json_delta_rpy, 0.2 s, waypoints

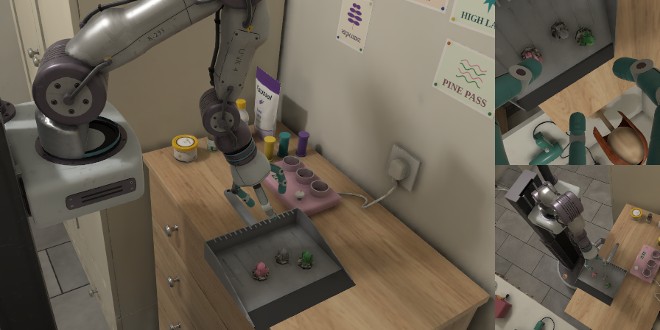R 365 -116 170, 41 -16 -90, 55 -74 38, 61, tips 0 -37 123, 32 19 123, -32 19 123. Camera -87 -710 787, 45 68 -58, 85 -52 6

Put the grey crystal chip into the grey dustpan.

{"arm": {"position": {"x": -1.3, "y": -0.3, "z": 1.7}, "rotation": {"roll": 0.2, "pitch": 0.1, "yaw": 0.1}, "grip": 0.51, "thumb": {"thumb_x": 0.0, "thumb_y": -0.1, "thumb_z": 0.0}, "index": {"index_x": 0.3, "index_y": -0.3, "index_z": -0.1}, "middle": {"middle_x": -0.3, "middle_y": -0.3, "middle_z": -0.1}}}
